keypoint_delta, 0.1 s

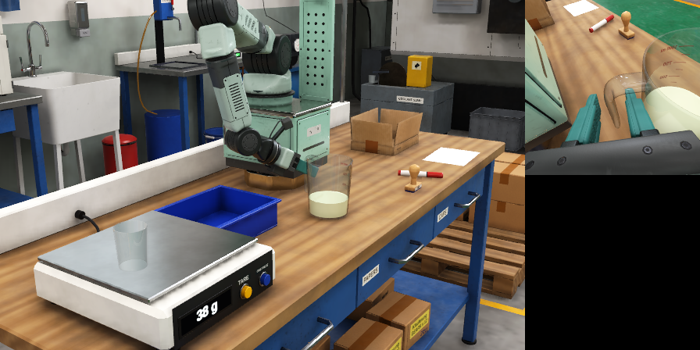R 119 479 1608, 77 48 42, 50 -5 -86, 35. Camera 574, 0 29 96, 100 1 0

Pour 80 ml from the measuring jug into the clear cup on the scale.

R500500500517498470482501530
